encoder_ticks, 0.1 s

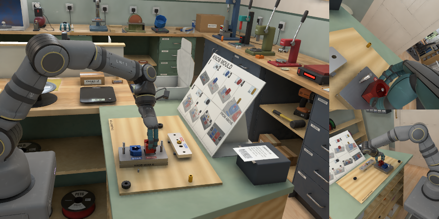R joints 4 27 28 90 -45 86 127, 483 28 930, 0 1 -100, -4 -100 -1, 35, tips 13 15 104, 20 63 105, 5 63 105. Torso joints 473. Base. Camera 305 -785 1398, 24 89 -39, 97 -23 5
2096,2352,2366,3077,1539,3032,3489,35,13,15,104,20,63,105,5,63,105,473,0,0,2048

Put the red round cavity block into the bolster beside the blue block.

2096,2351,2367,3077,1539,3032,3488,20,14,30,101,19,56,104,5,56,103,473,0,0,2048
